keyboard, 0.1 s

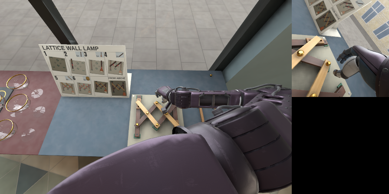R 81 573 283, -1 100 5, -51 -5 86, 27, tips 12 19 104, 20 59 105, 5 59 105, -8 34 53, -18 33 49. Base. Head -22 63. Camera 655, 0 89 45, 100 0 0

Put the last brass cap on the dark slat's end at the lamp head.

> d24 f1 w14 i3 e4
